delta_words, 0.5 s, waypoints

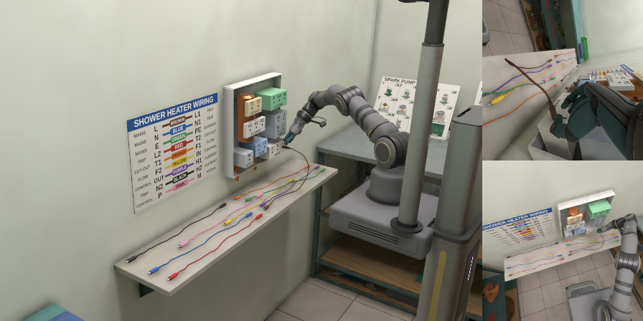R 191 669 1891, -44 86 24, -48 0 -88, 7, tips 15 26 91, 15 54 92, 5 37 61. Base. Camera 835, 0 37 93, 100 -1 0

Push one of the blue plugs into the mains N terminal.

R left 13 up 15 near 45 tipaway 1 cw 15 tipright 2 open 1t500500500i500500500m500500501
